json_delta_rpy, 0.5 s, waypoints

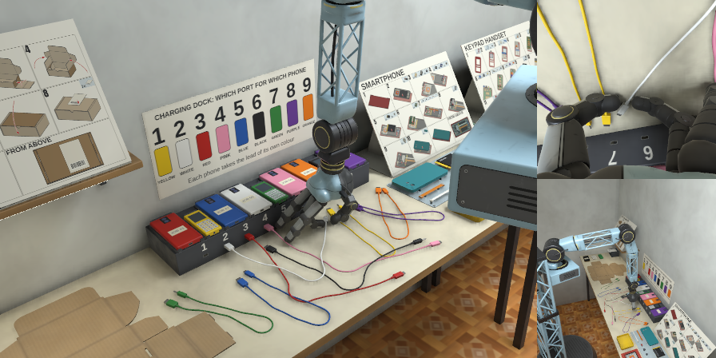R 613 -253 4, 12 -2 -99, 57 82 5, 17, tips 0 -22 157, 30 124 157, 0 18 160, -30 124 157. Base. Camera 17 808 822, 52 -71 -48, -83 -55 -8

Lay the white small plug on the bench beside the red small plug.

{"arm": {"position": {"x": 0.1, "y": 0.6, "z": -1.4}, "rotation": {"roll": 0.1, "pitch": -0.1, "yaw": 0.8}, "grip": 0.01, "thumb": {"thumb_x": 0.0, "thumb_y": 6.0, "thumb_z": 0.4}, "middle": {"middle_x": 0.0, "middle_y": -9.3, "middle_z": 0.1}, "ring": {"ring_x": 0.0, "ring_y": 0.6, "ring_z": 0.2}}, "base": {"forward": 0.6, "left": 0.0, "turn_left": 0.0}}
